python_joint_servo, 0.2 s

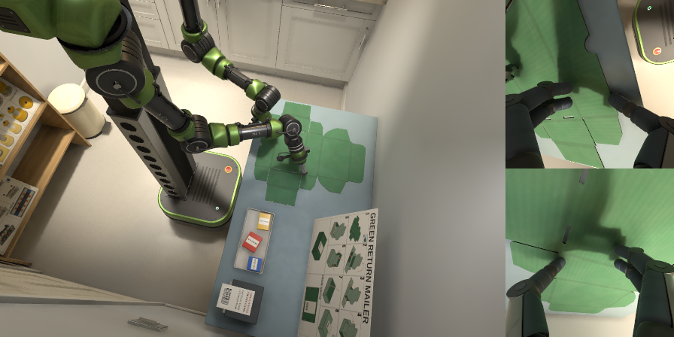R joints -27 12 71 -39 -72 -78, 557 -43 921, 20 16 -97, -49 87 4, 72, tips 0 -45 145, 12 44 147, -12 44 147. L joints -24 -7 94 -1 -106 -4, 391 75 913, 32 -18 -93, -82 45 -36, 46, tips 0 33 129, 12 -30 131, -12 -30 131. Torso joints 835. Base. Camera 476 -634 2105, -8 40 -91, 97 22 1
right.servo_j([-0.473, 0.211, 1.236, -0.687, -1.259, -1.362])
right.gripper.move(0.072)
right.move_thumb(0.000, -0.045, 0.145)
right.move_index(0.012, 0.044, 0.147)
right.move_middle(-0.012, 0.044, 0.147)
left.servo_j([-0.427, -0.123, 1.642, -0.018, -1.847, -0.078])
left.gripper.move(0.046)
left.move_thumb(0.000, 0.033, 0.129)
left.move_index(0.012, -0.030, 0.131)
left.move_middle(-0.012, -0.030, 0.131)
torso.move(0.835)
base.move(0.000, 0.000, 0.000)

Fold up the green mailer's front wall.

right.servo_j([-0.477, 0.216, 1.197, -0.702, -1.239, -1.337])
right.gripper.move(0.071)
right.move_thumb(0.000, -0.044, 0.146)
right.move_index(0.012, 0.045, 0.148)
left.servo_j([-0.418, -0.116, 1.639, -0.025, -1.838, -0.087])
left.move_thumb(0.000, 0.033, 0.131)
torso.move(0.834)
